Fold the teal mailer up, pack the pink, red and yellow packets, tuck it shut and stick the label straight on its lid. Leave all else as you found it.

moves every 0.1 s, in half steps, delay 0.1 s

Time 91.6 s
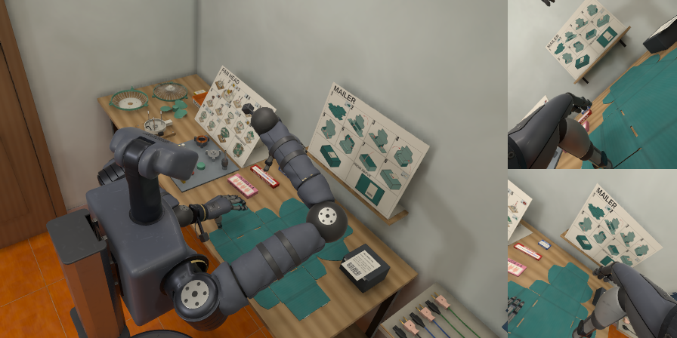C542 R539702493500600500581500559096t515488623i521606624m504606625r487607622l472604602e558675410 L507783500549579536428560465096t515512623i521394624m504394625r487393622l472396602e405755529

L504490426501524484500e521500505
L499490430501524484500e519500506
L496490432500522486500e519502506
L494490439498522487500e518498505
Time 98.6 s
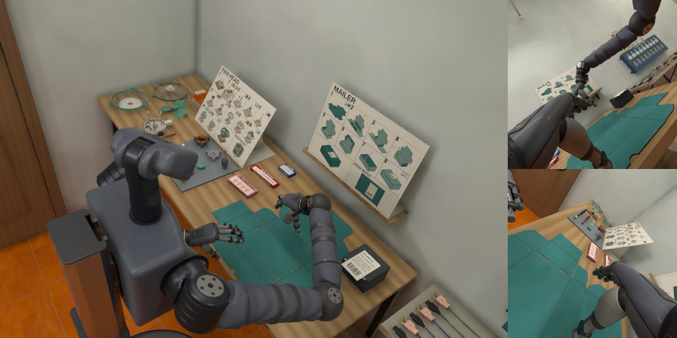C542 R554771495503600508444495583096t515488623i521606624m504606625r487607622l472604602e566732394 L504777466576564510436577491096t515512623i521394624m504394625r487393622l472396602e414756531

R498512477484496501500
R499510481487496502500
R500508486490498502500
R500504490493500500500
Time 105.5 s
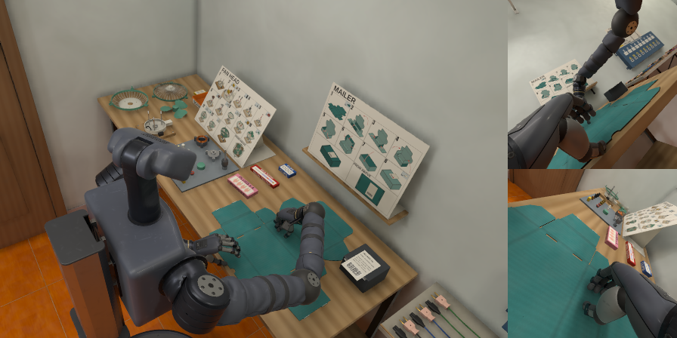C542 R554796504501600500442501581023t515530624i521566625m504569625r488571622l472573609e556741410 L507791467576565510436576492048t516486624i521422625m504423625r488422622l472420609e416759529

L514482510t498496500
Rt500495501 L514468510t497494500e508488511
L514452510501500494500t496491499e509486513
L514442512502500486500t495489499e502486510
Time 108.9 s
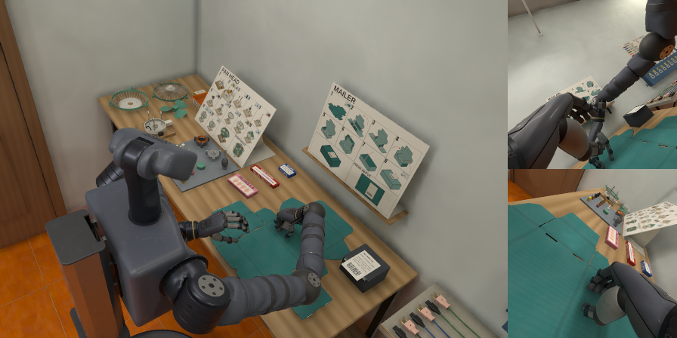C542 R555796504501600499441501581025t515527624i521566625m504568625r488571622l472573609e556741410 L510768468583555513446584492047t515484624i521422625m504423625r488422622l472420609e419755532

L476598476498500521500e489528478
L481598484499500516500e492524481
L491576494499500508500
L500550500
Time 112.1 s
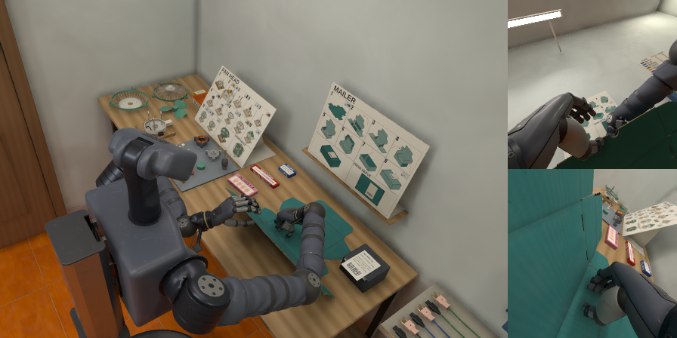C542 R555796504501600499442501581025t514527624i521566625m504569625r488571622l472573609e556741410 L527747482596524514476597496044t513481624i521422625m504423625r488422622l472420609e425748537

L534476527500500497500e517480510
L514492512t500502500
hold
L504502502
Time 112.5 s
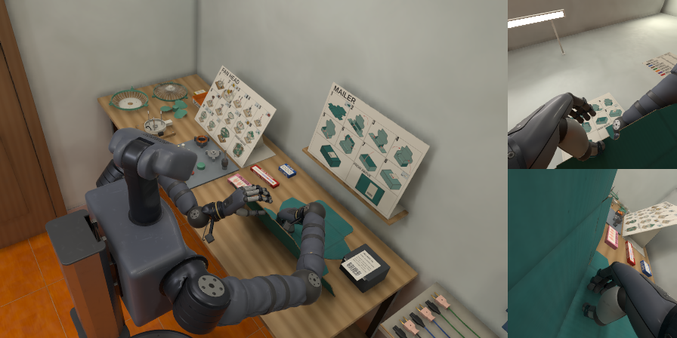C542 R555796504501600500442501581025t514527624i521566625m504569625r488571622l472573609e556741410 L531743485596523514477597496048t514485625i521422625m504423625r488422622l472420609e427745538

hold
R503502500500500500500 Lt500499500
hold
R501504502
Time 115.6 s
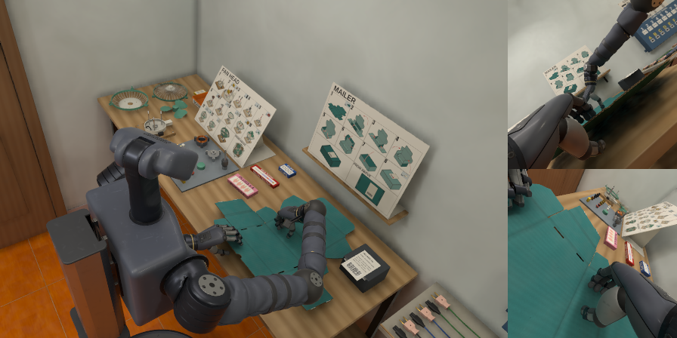C542 R554792502501600498441502581035t515522624i521571625m504571626r488572622l472574609e559740406 L509787477565572526434570473046t515484625i521422625m504423625r488422622l472420609e419761527

R449464414 L500498503500498503500
R447478410500498500500 L500496500501498502500
R464502435 L501498502
R484526470 L500498503498498501500
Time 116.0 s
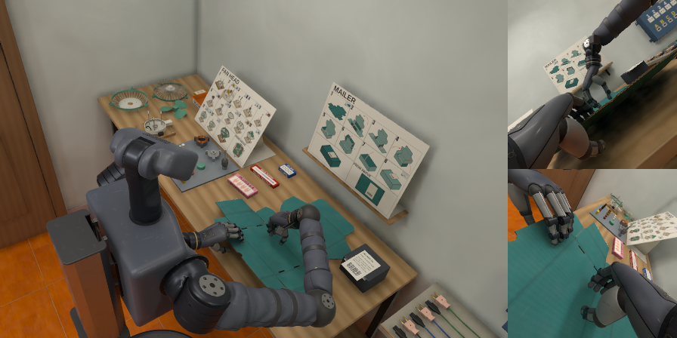C542 R544786485502600499439502580035t515522624i521571625m504571626r488572622l472574609e564741388 L509786478563573527433568471047t515484625i521422625m504423625r488422622l472420609e419761527

R494540492e497512492 L499498506
R498542497 L499500506500498503500
R499534498 L500498503500498503500
R500530497 L500496500
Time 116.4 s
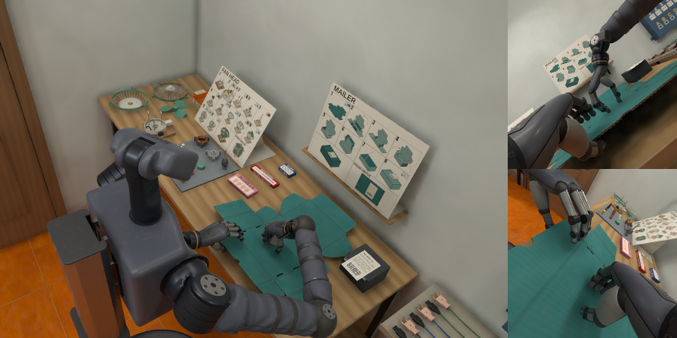C542 R543793483501600498439502580034t515522624i521571625m504571626r488572622l472574609e563744387 L508787479561574528432567470048t515485625i521422625m504423625r488422622l472420609e419762527

R500534497 L501496502498498501500t500498499
R502538496i500502501
R502534496 L502496503t500495499
Ri500503501 Lt500493499
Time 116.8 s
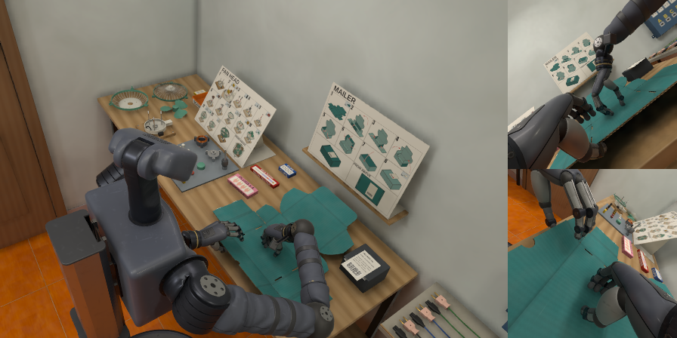C542 R542796483500600499439501579034t515522624i521569625m504571625r488572622l472574609e562745387 L508786479560575528432566468052t515489624i521422625m504423625r488422622l472420609e419762527

L501498502500500503500t500492499
R505524497i500504501 Lt499491499
Rt500501500 Lt499491499
Ri499505501 L503496500500500500500t499491499
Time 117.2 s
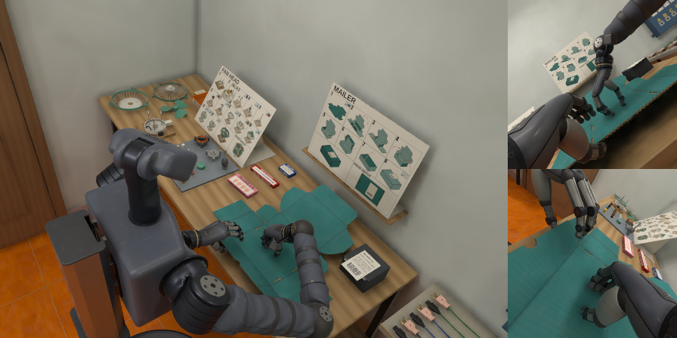C542 R542796483500600499439501579034t515522624i521569625m504571625r488572622l472574609e562745387 L508786479560575528432566468050t515487624i521422625m504423625r488422622l472420609e419762527

Lt499491499
Ri499506501m500501501 Lt499491499
L501500502t500490499
Ri499506501 Lt500490500
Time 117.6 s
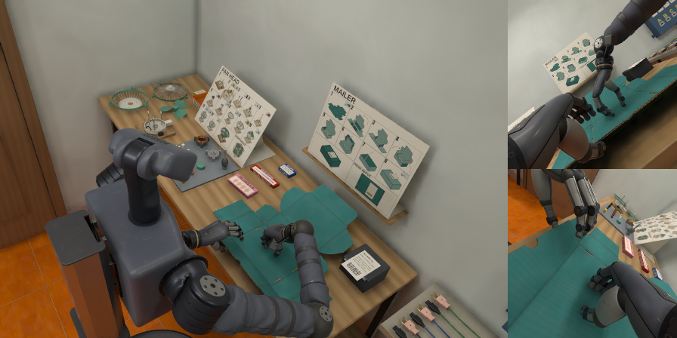C542 R542796483500600499439501579034t515522624i521570625m504572625r488572622l472574609e562745387 L508786479560575528432566469048t514485624i521422625m504423625r488422622l472420609e420762527

Ri499507501
R502502503500500500500
hold
R501506502
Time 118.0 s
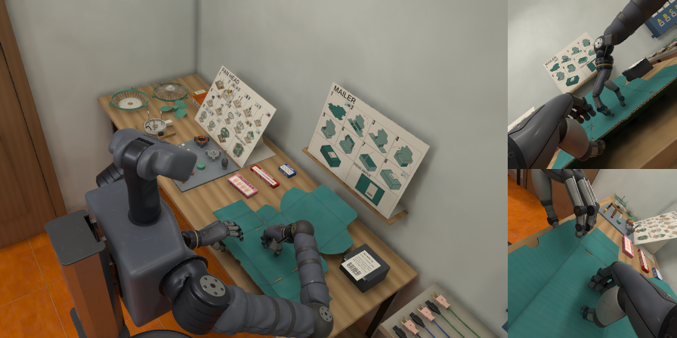C542 R543795483500600500439500579034t515523624i520571625m504572626r488572622l472574609e563745387 L508786479560575528432566468045t514482625i521422625m504423625r488422622l472420609e419762527

hold
Ri501506501 Lt502495499
R500500500500500500500m500499499
Rt499499500 Lt503496499
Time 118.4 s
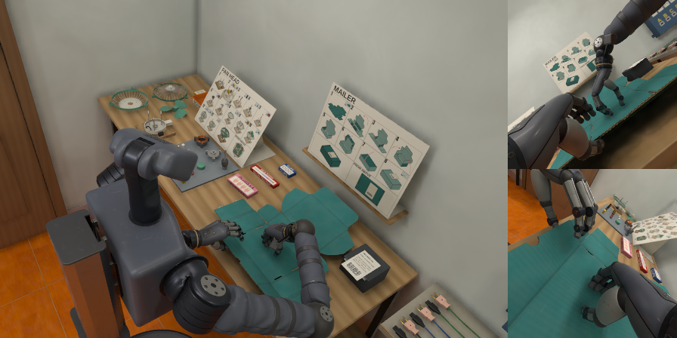C542 R543795483500600500439500579034t515523624i520572625m504572626r488572622l472574609e563745387 L508786479560575528432566468044t514481624i521422625m504423625r488422622l472420609e419762527

Rt500499500 Lt502497499
Lt502499500
R500500500500500500500i501504501
Lt502499500
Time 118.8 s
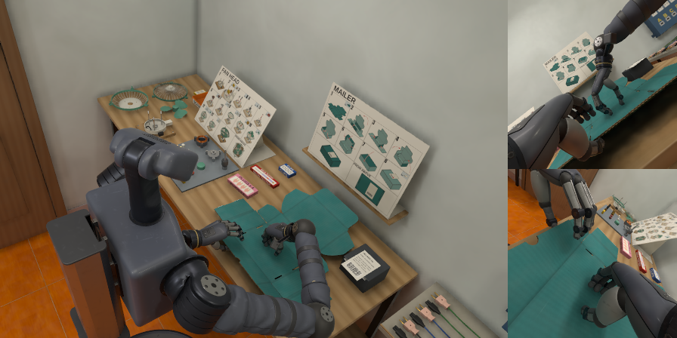C542 R543795483500600500439499579035t515522624i521573625m504571625r488572622l472574609e563745387 L508786479560575528432566468044t515482624i521422625m504423625r488422622l472420609e419762527

Lt501499500
Ri501502501
Lt501500500
Rt500499500i500503500m500502500r500502500l500502500 L509492509498500504500
L526476526494502512500t500499500
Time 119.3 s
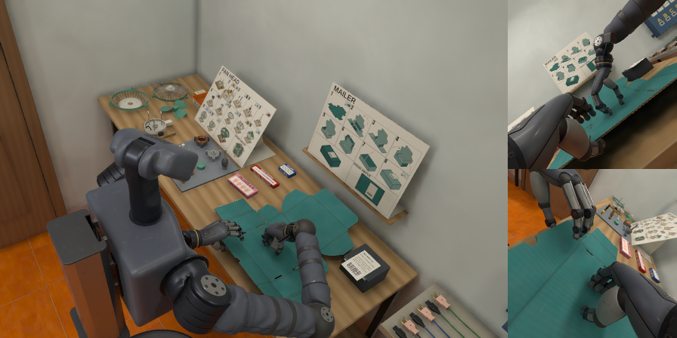C542 R543794483500600501439499580036t515522624i521573626m504571625r488572622l472574609e563745387 L508786479560575528431566468046t516483624i521422625m504423625r488422622l472420609e420761527

L542466539493504517500t499498500
Rt500499500 L552470542492502520500
L557484543491500519500e541462527
Ri502501500 L560496543493500517500t499491500
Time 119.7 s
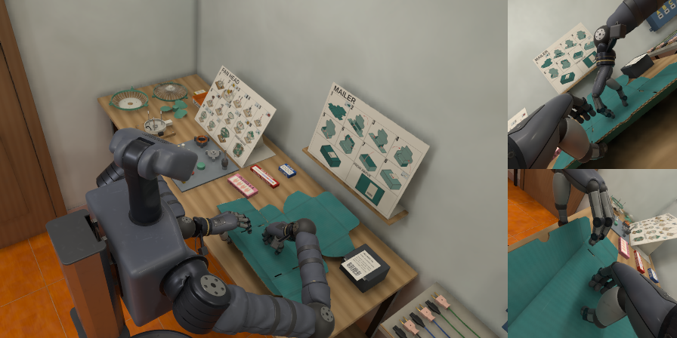C542 R543794484500600502440499580038t515521624i520575626m504573625r488574622l472576609e563745387 L518780487548585521422553465054t515491624i521422625m504423625r488422622l472420609e426754533

L562512542493500515500t500489500
Ri502500500 L558526540495500513500t500487499
L543526533495500511500t500487499
L521512517t500488499
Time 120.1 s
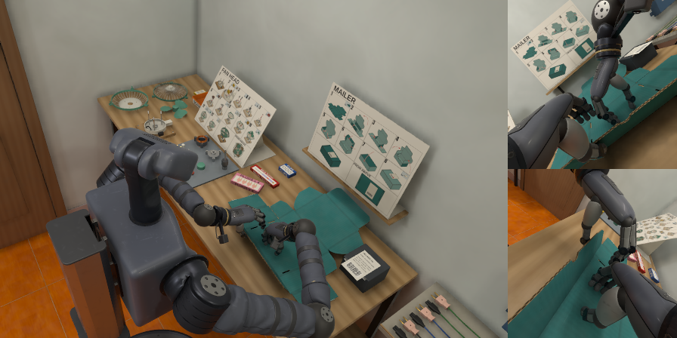C542 R543794483500600501440499580038t515521624i521575625m504572625r488574622l472576609e563745387 L528785495539590518417543464048t515487624i521424625m504423625r488422622l472420609e432750535

Ri501499500 L497494495500500497500
Ri500498500 L470474475505500489500t502489499e489504498
Rm500501501 L450468460507500485500t502490499e477512494
L435480453509500481500t502492499e468524486
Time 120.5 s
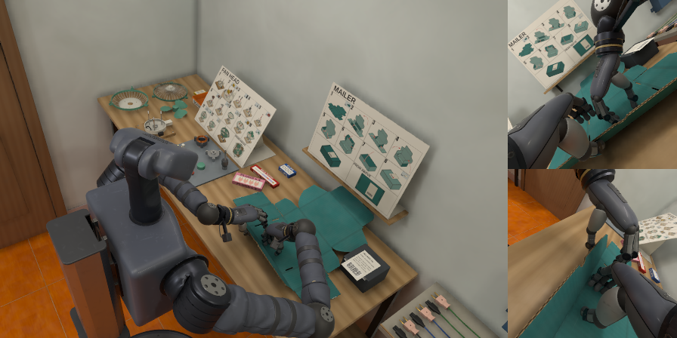C542 R543794484499600501440499580039t515520624i522575625m504573625r488574622l472576609e563745387 L525782492543588519419547464044t514481624i521422625m504423625r488422622l472420609e429751535

Ri500498500 L429502452509500479500t502495499e459532480
L432522452509500479500t500504500
Ri499500500 L440518471508502480500t499508501
L456490507505506489500t499508501
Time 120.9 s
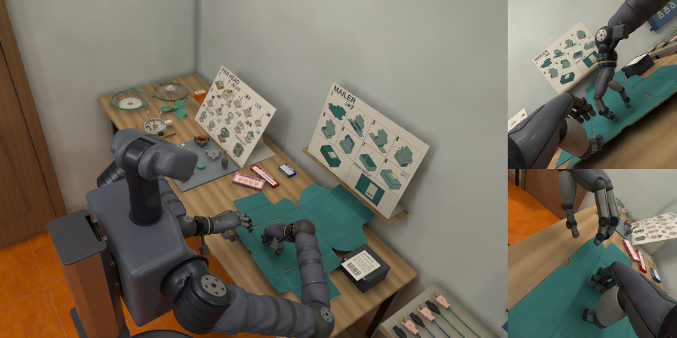C542 R543795483500600500439499580038t515521624i522573625m504573626r488574622l472576609e563745387 L512782483556579524427561468040t516478623i521422625m504423625r488422622l472420609e419757531

L476472539500510500500
L497474556497512507500
L508480560497512510500
L513480560495512511500e467420530
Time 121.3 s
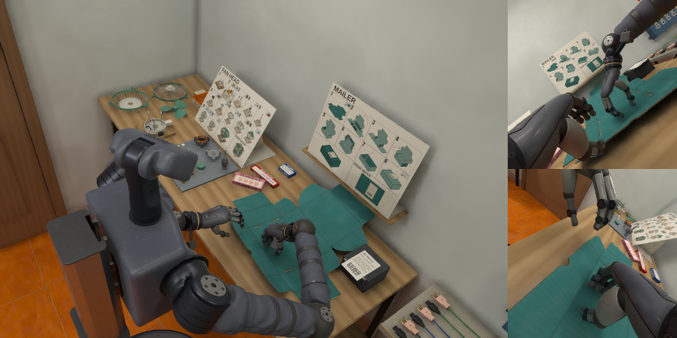C542 R543795483500600500439499579038t515521624i521573625m504573626r488574622l472576609e563745387 L509777493557580520424560474046t515484624i521422625m504423625r488422622l472420609e409743538

R499496498497500500500 L506480557495514513500e463416524
R499492496496500498500 L492480555495518518500
R496490491501500492500 L485482548496522522500
R489496481513500484500 L488486535496524522500
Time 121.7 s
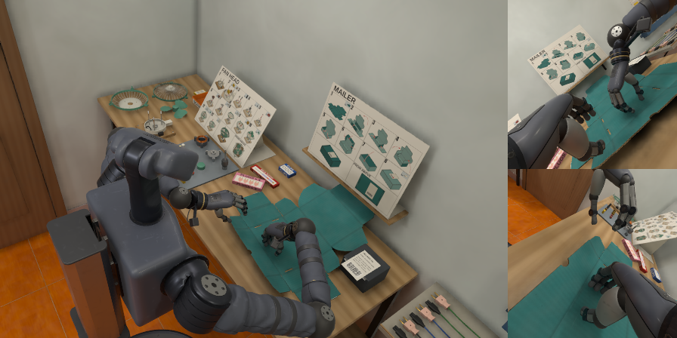C542 R543794483501600499439502579038t515521624i521573625m504573626r488574622l472576609e563744386 L508774503549586511416550482046t515484624i521422625m504423625r488422622l472420609e399725542

R487502475523500477500 L500490532498524521500
R486504473527500476500 L516494540496524522500
R486502476527500476500 L522494538495518518500
R484502477526500474500 L512494521
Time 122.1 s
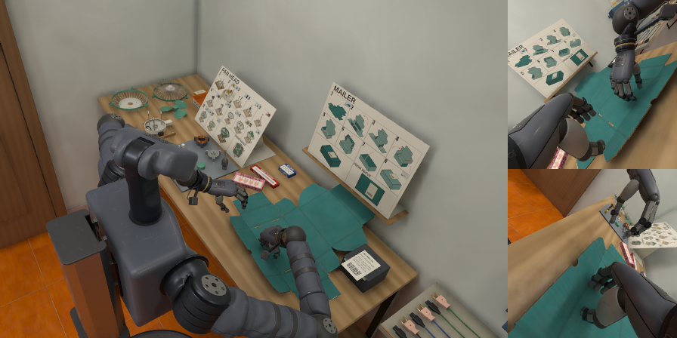C542 R541794478518597516439498580038t515521624i521573625m504573626r488574622l472576609e563746374 L509772511536593502407536496046t515484624i521422625m504423625r488422622l472420609e398716543

R483504475526500474500 L502498506
R483504475527500476500 L497500500500500500500
R486504476527500476500
R486506476526502474500
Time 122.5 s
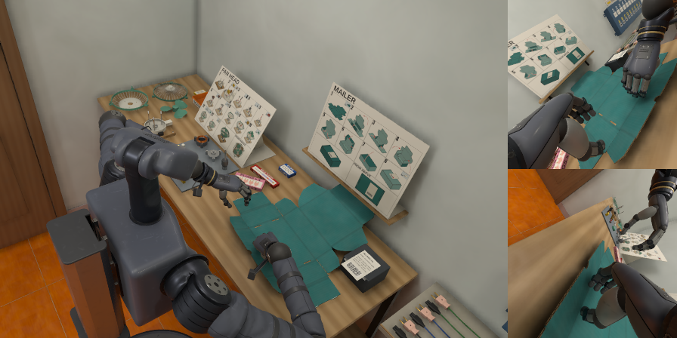C542 R538794474535587534439494579038t515521624i521573625m504573626r488574622l472576609e559752362 L509772513534594500406534498046t515484624i521422625m504423625r488422622l472420609e398716543

R489508481519502479500
R496516491509500489500i501499500
R502524499
R504528502
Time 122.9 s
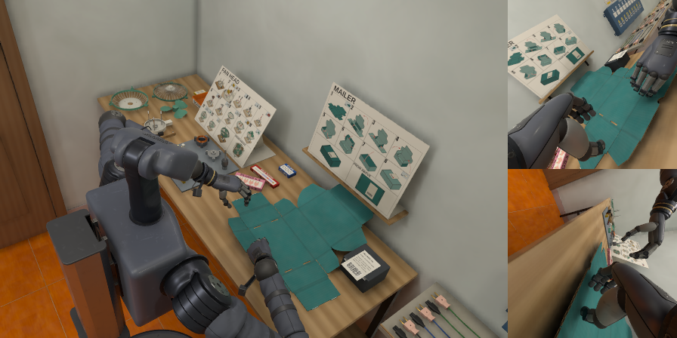C542 R536796471545577544438491578038t514521624i521573625m504573626r488574622l472576609e554756357 L509772513534594500406534498046t515484624i521422625m504423625r488422622l472420609e398716543

R507526503
hold
R508522501t503501500
Rt504501501 L504502502
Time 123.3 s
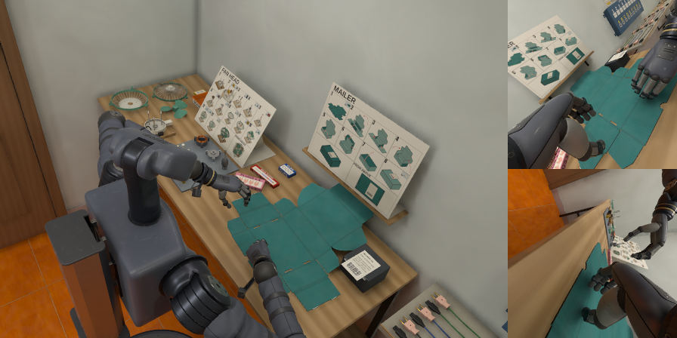C542 R536796472546577545438491578038t512520624i520572625m504573626r488574622l472576609e554757356 L509772512534594500406534498046t515484624i521422625m504423625r488422622l472420609e398716543

Rt505501501i502501501
Lt514488500i500487500m500510501r500512500l500512500
Rt506501501 Lt518477499i500490501m500514498r499515498l499516500
Rt506501500 Lt516466490i501482499m500516494r499517496l500516499
Rt507501500i502502501 Lt511461480i502482497m501516493r501516494l502515497
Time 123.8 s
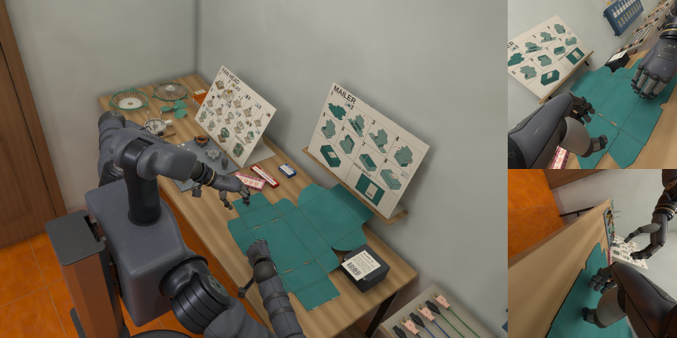C542 R536796472546577545438491578038t513520625i521572625m504573626r488574622l472576609e554757357 L509772512534594500406534498025t531463623i521410626m504436623r487436620l472435609e398716543

Lt506464476i502482496m501515492r502515493l504514496
Rt507501500 Lt502470474i502483495m501514491r502514492l505513495
Rt508501500 Lt499479479i502483493m500513490r502514491l505512494
Lt499488486i502483492m500512489r501513490l505512493
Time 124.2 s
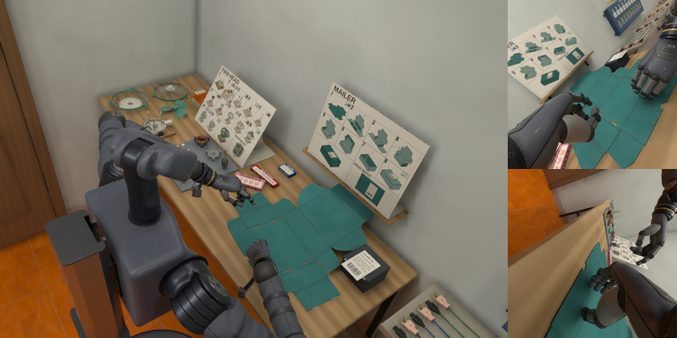C542 R536796472546576546438491578038t513520624i521572625m504573626r488574622l472576609e554757357 L509772512534594501406534498000t536422593i524386620m505454612r488455610l477452604e398716543

Ri502503501 Li502485491m500511488r502512489l504511492
Rt508502500 Lt501498498i501487491m500510488r502511489l505510491
Rt509502500 Lt504500498i501489492m500509488r501510488l506509491
Ri501504500 Lt506500497i501489490m500508487r501509488l508506491
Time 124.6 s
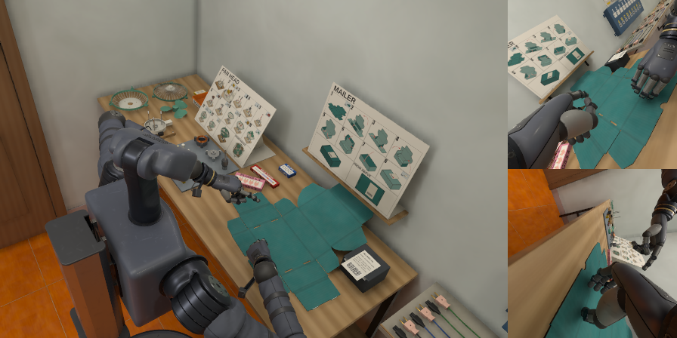C542 R536796472546576546438491578038t514520624i521572625m504573626r488574622l472576609e554757356 L509772512534594501406534498000t537417587i525370610m505466598r491468598l479467593e398716543

Lt505500498i501492491m500505488r501508487l507503492
R507516500t509500499i501506500m500501499r500502500l500502500 Li501495494m500502491r501505489l505502493
R506502501t509499500 Lt499500501i501494494m500500493r500502492l504501494
R508486504t509498500m500501500r500501500l500501500 Lt498500501m500499494r500500494l504501495
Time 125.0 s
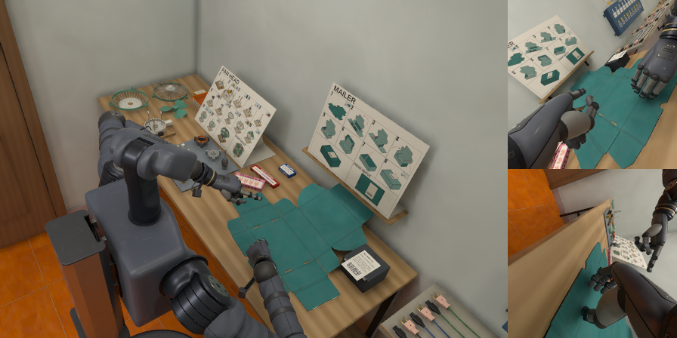C542 R537796472546577544438492578039t516522624i522576625m504574625r488575622l472577609e554756357 L509772513534594500406534498000t542416585i526361603m505472583r492476583l482472584e398716543

R509474509498504501500 Lt497500501i500495494m500498495r500499494l504500495
R515474521500510500500i499498500 Li500495494m500498495r500499495l503500495
R532484541500516500500t495499501i499497500 Lm500498495r499499495l502500495
R537496545500518500500t493499501i499497500 Lm500498495r499498495l502500495
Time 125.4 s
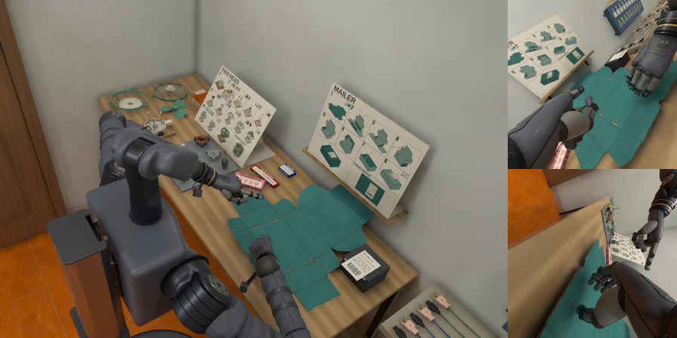C542 R539792475548577542442492581042t523520624i522577625m504574626r488575622l472577609e555756362 L509772512534594500406534498000t539416585i527357598m505470577r493475576l482473579e398716543

R521500527t493500500 Lm500497495r499498496l502500495
Lm500497496r499497496l502499495
R499500498500500500500 Li500501500m500497496r499497496l502499495
Lm500497496r499497496l502499495
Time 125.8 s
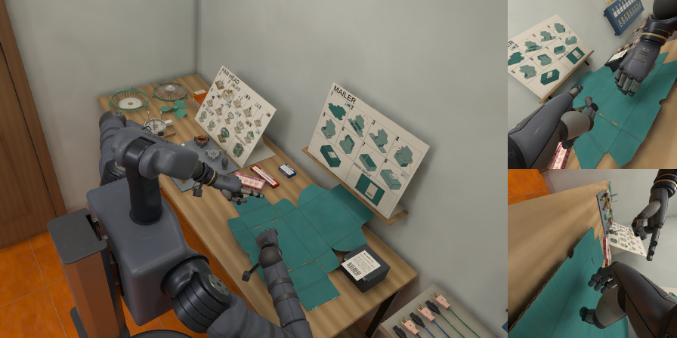C542 R544791480550577538447492585041t515519624i521575625m504574626r488575622l472577609e555758365 L510772513534594500406534498000t539416586i527355595m505467571r492473570l482472574e398716543

R503502505496500505500t500502500i500499500m500499500r500497500l500497500 L499506491501498494500t497532529i496534525m500488533r498485533l495481527
R512502514489500515500t501511498i499494499m500497499 L498518472502492486500t479564538i495557530m499465553r495452554l489456538
R519500521482500523500t500503500i500498500m500499500 L497528453503488476500t477561533i495553524m498464547r494458546l491451532
R524500524478500525500t501512498i500494499m500496499 L497530443504486471500t481540513i498532507m499471521r497469518l497470511
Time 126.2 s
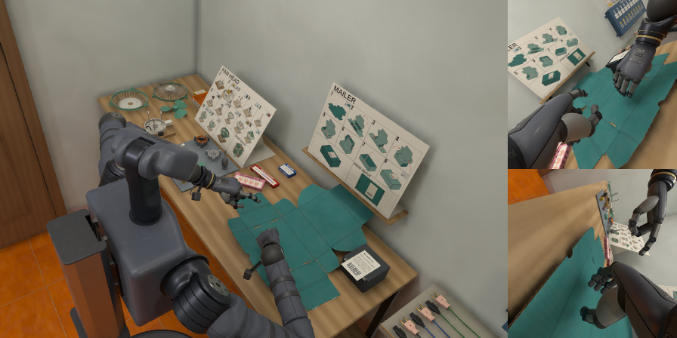C542 R545792482542585532448494585031t516526623i521571625m504573625r488572622l472574609e558754370 L509775507543590504410543494030t524467622i522405624m504439618r485436618l473435609e398722542

R527500528478500528500t499497501i500501500m500500501e527460552 L496532442504484471500t491517502i499517501m500484506r502486503l500487501
R525502529476502529500t499496501m500499500e522462553 L500532444504480471500m500491503l501494500
R526502526476502529500t499493501i500502501 L504534451506478474500t498503500e527600469
R526502526476500529500 L508534455507474478500i500502500m500498501
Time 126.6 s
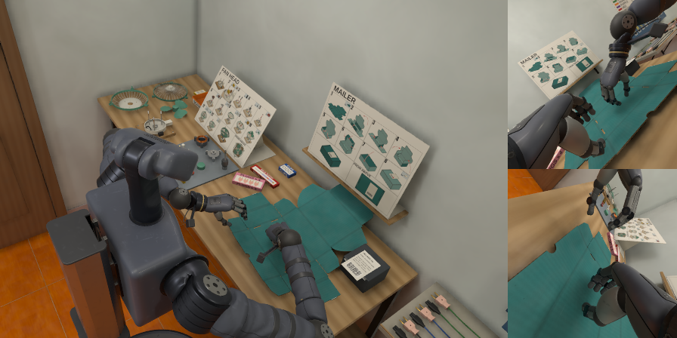C542 R550793487523596516450498586034t515523624i521571625m504571625r488572622l472574609e563746381 L510782496559579513422561483046t516483624i521421625m504423624r487423621l473421610e402741537

R525500529478500528500 L510534459508472480500r500499500
R525502529478502528500 L511534460508472480500
R522506524480502527500 L509534464505474482500
R512516514489500515500 L508528480503484490500
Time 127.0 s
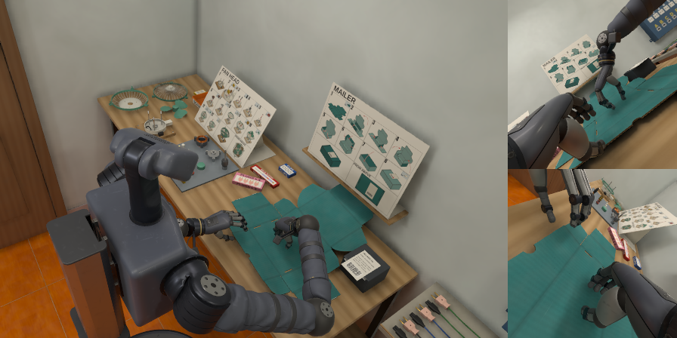C542 R555794492505600501450502587035t515522624i521571626m504571625r488572622l472574609e562743395 L512788489566570528435571473047t515484624i521422625m504422625r487422621l473420610e410761526

R502528503 L505518494
R499534498500500500500 L503508500
R500534497
R502536496
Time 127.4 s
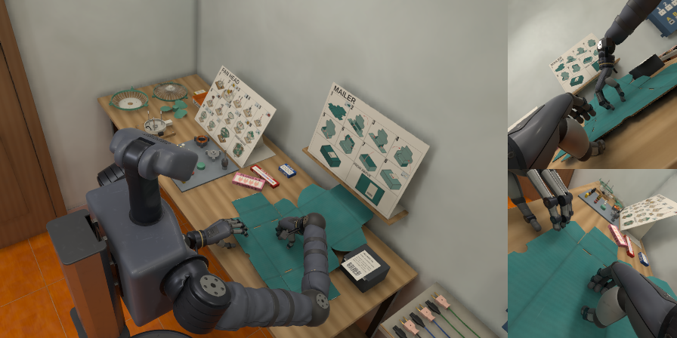C542 R555796493500600499450501587034t515521624i521569625m504571625r488572622l472574609e560745397 L513791487566568532439573471047t515484624i521422625m504422625r487422621l473420610e411764524

Ri500503501m500501501
Ri500504501m500502501 L505504504
Rt501502501i500505501
R503536493i500506501
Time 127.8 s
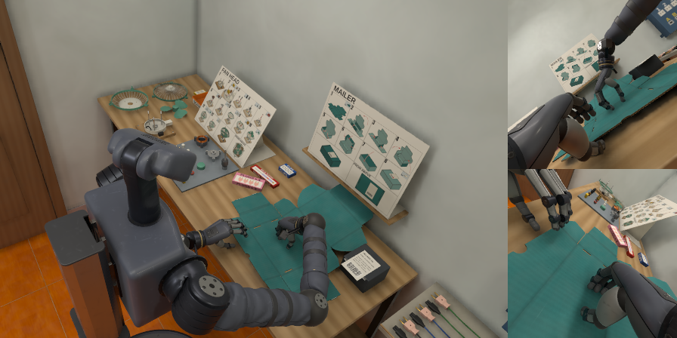C542 R555796494500600499450501587034t515521624i521568625m504570625r488572622l472574609e560745397 L512791487566568532439573471047t515484624i521422625m504422625r487422621l473420610e411764524

Ri500506501
Rt501502500i500506501m499502501 L505502504
Ri500507501m499502501
Rt501502500
Rm500503501
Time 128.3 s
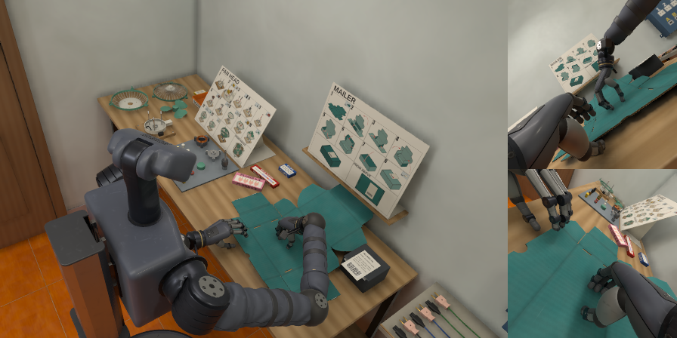C542 R555796493501600499450501586034t515522624i521570625m504571625r488572622l472574609e560745397 L513791487566568532439573471047t515484624i521422625m504422625r487422621l473420610e411764524

Ri500508502
hold
R502538496i500508502 L507504507
R502542496i500509502 L512506511
R500544497m499502502 L518508515498498501500
Ri500510502 L520508515497496500500
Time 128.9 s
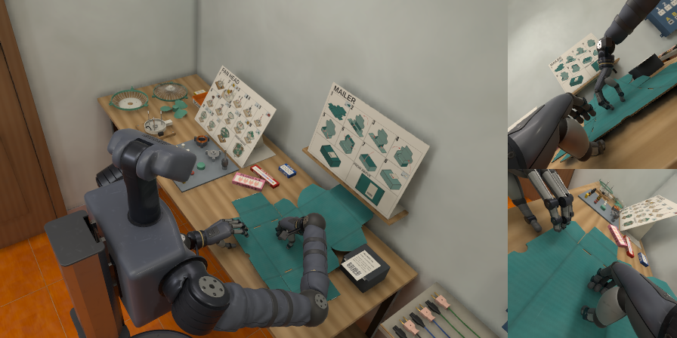C542 R555796493500600500450501587034t515522624i521569625m504572625r488572622l472574609e560745397 L514792488566568532439573471047t515484624i521422625m504422625r487422621l473420610e412764524

L523506516
Rt501503500 L525502519500496500500
Ri500512501m500503501 L529492521499494506500e525500504
L529480521494492512500t500501500e530496508
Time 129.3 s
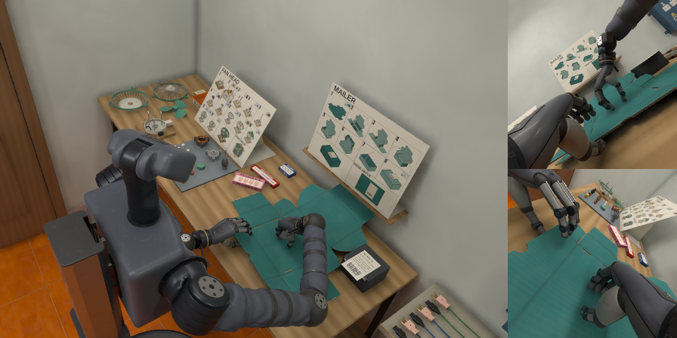C542 R555796494500600500450500586034t515521624i521569625m504571625r488572622l472574609e560745397 L518792491565568534440573468047t515484624i521422625m504422625r487422621l473420610e416765524

Ri500513501m500504501 L528468519492492516500e530492511
Ri500513502 L527464518492496516500t500499500e528488515
L530466518490500514500t500497500
Ri500513502 L534470520490500514500t500495500
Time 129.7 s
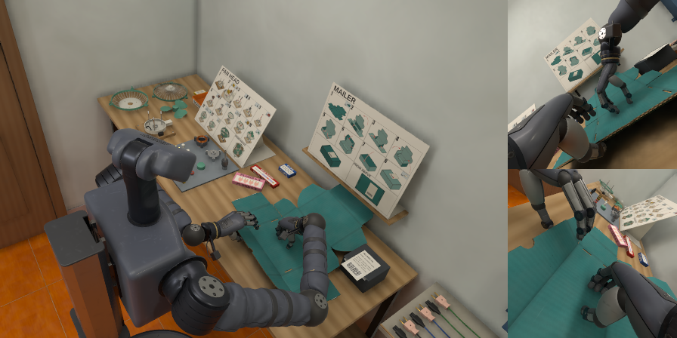C542 R555796493501600500450501586034t515522624i521570625m504572625r488572622l472574609e560745397 L523785494556577532434564462052t515489624i521422625m504422625r487422621l473420610e422762526

Rm500503502 L528478519494500509500t500493500
Ri500514502 L515490511498500504500t501491500
Lt501489499
Lt501488499
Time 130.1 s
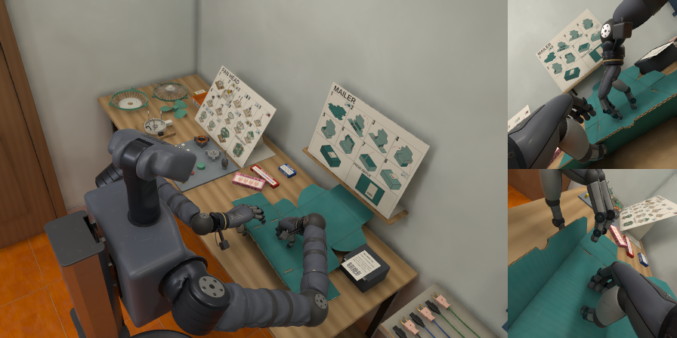C542 R555796493500600500450500586034t515522624i521570625m504572625r488572622l472574609e560745397 L526781495552581529430559460053t515490625i521422625m504422625r487422621l473420610e425761528

Rt501503500i500515501 Lt501488499
Lt501488499
Ri500516501 Lt501488499
Lt501488499
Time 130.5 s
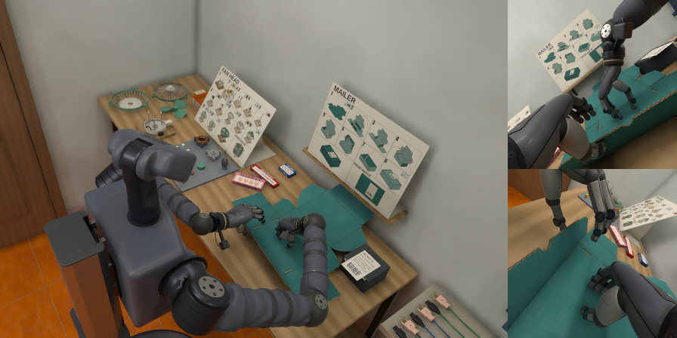C542 R555796493500600500450500586035t515522624i521572625m504572625r488572622l472574609e560745397 L526781495552580529430559460049t515487625i521422625m504422625r487422621l473420610e425761528

hold
Lt501489499
Rm499503501
hold
